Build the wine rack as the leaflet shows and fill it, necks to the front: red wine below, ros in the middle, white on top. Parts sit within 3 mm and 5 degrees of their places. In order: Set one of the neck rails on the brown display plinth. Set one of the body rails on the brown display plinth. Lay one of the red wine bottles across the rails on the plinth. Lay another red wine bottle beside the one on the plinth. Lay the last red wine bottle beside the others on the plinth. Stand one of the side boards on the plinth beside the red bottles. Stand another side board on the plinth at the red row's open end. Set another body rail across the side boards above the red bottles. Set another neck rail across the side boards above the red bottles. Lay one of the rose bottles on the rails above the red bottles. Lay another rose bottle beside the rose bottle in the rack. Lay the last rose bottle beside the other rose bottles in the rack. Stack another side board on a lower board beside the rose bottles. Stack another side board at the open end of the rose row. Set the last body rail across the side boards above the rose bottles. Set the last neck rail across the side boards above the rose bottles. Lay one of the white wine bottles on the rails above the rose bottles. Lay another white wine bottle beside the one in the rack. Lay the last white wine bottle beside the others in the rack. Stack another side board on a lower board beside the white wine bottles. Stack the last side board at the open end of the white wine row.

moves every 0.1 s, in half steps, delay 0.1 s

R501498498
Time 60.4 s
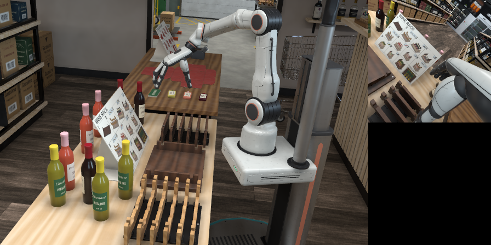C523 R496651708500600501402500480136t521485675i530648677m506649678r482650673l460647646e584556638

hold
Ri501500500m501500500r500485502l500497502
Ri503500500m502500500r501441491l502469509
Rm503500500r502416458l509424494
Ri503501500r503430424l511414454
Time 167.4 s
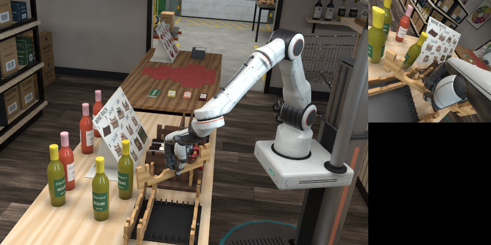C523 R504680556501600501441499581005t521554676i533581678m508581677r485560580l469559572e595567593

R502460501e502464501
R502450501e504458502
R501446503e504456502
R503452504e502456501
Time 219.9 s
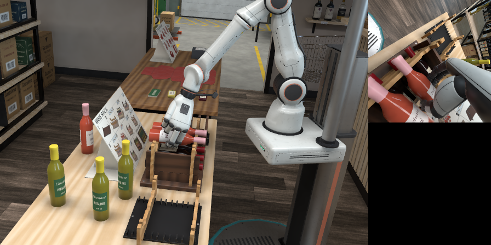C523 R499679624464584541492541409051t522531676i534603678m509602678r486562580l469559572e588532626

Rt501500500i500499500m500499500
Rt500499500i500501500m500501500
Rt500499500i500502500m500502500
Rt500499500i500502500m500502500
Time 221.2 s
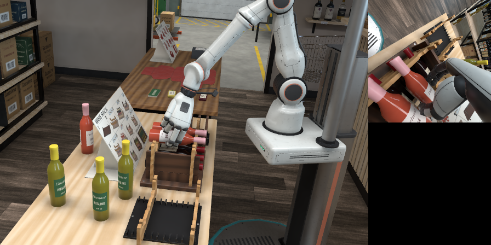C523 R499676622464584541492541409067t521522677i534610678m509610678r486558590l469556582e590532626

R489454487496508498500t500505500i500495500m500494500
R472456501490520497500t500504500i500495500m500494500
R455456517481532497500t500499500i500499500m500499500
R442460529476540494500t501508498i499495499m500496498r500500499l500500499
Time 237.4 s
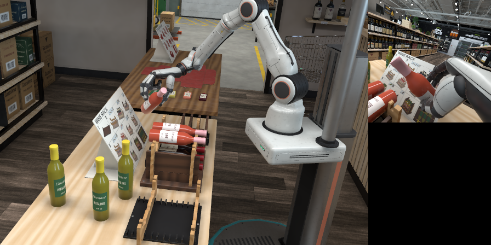C523 R475660676473586458409463483050t521531677i533602678m508601677r485561580l469559572e575548664

R519474390532458508500
R521478391531458509500
R524480393531458509500
R526480394531458509500
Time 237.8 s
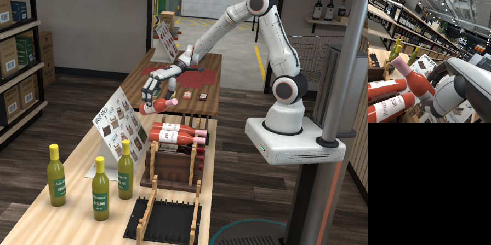C523 R479656654478594474422467447050t522531677i533602678m508601677r485561580l469559572e580539650

R525482396531458509500
R528490398531458509500
R532498399531458509500
R536506404531458509500
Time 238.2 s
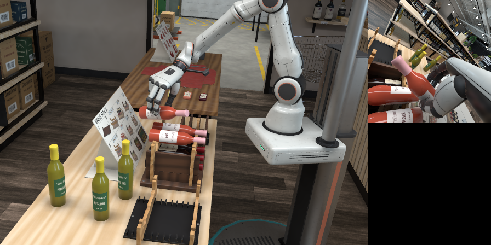C523 R485654632476597492445480419050t523531677i533602678m508601677r485561580l469559572e587534638

R539514408531458509500
R541524413531460509500
R541534422528462510500
R538542436523466508500
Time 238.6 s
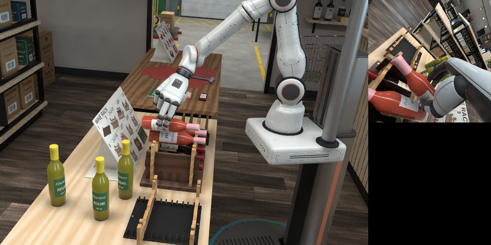C523 R492660613469595509474501403050t523531677i533603678m508601677r485561580l469559572e594531629

R530546455517474507500t502542487m500482494
R517542475507484504500
R506532492
R502514501
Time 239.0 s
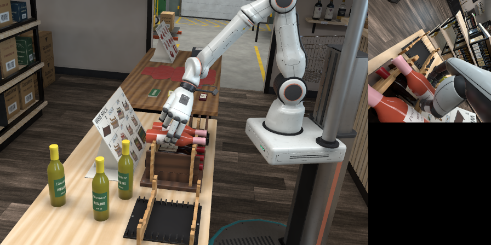C523 R497670604464592514490511401050t523531677i534603678m509601678r485561580l469559572e592531626

R503502504
hold
hold
hold
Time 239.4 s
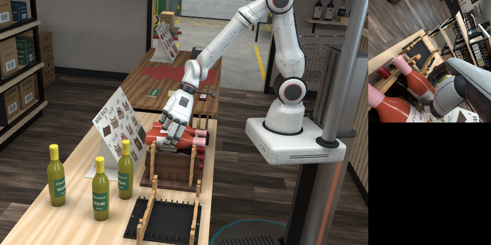C523 R497672605464592513490510401050t523531677i534603678m509601678r485561580l469559572e590532626

Rt501541487
hold
R503494504
hold
hold
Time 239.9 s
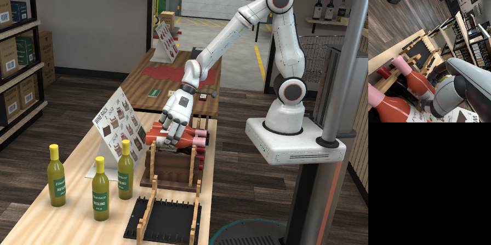C523 R497672605464592513490510401050t522531677i534603678m509601678r485561580l469559572e590532626

R503496499502500501500
hold
R504500502501500503500
R504506505500498509500
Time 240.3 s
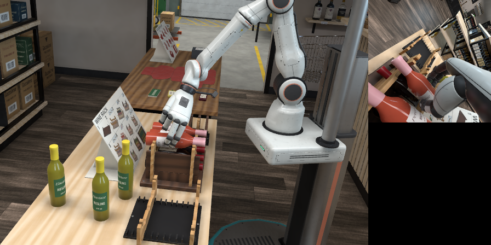C523 R497672605464592514490511401050t522531677i534603678m509601678r485561580l469559572e590532626

R504514505500498509500
R503516504
R504516502
R502512501
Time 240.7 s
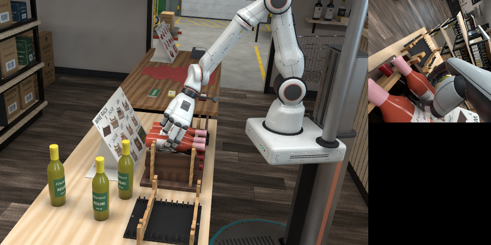C523 R497676606460590514490511401050t522531677i534603678m509601678r485561580l469559572e588532627

R503508499
hold
hold
hold
R502498501t500522495i499489498m500491497
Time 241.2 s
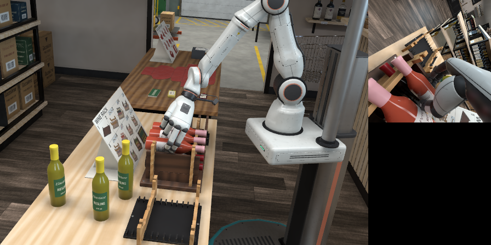C523 R497678606460591514490511401050t522531677i534603678m509601678r485561580l469559572e586533627

Rt499500500i500499500m500499500
Rt500499500i500501500m500501500
R502496501t500499500i500502500m500502500
Rt500499500i500502500m500502500
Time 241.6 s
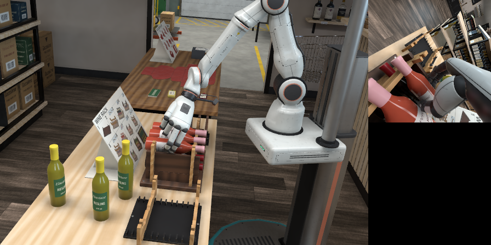C523 R497678606460591514490510401053t522529677i534604678m509602678r485561580l469559572e586533627

Rt500497500i500503500m500503500
Rt500493500i500505500m500504500r500497504l501498503
Rt499493500i500506500r501496505l500498504
Rt499493500i500506500r500498509l501497508
